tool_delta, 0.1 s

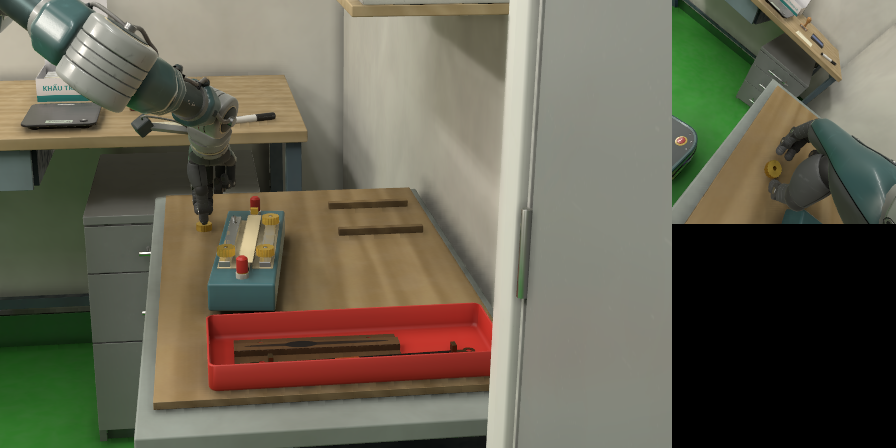R -217 578 1753, 0 100 0, -11 0 99, 34, tips 14 22 124, 24 71 125, 6 72 125, -10 40 66, -21 39 60. Base. Camera 623, 0 32 95, 100 0 0

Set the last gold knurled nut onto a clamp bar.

R500505509t500500500i500501500m500501500r500500500l500500500 B500500500
